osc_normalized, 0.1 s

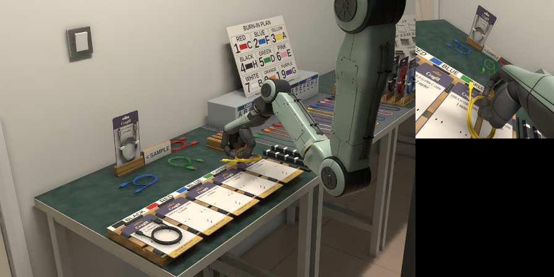R 483 -180 55, -2 11 -99, 98 -21 -5, 0, tips 23 44 128, 27 66 130, 8 54 76, -13 52 67. Base. Camera -150 1061 679, 48 -80 -37, -87 -50 -4

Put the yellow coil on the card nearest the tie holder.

[-0.096, -0.118, -0.007, -0.040, -0.024, -0.104, 0.99, 0.000, 0.000, 0.000, 0.000, 0.000, 0.000, 0.000, 0.000, 0.000, 0.000, 0.000, 0.000, 0.000, 0.000, 0.000]
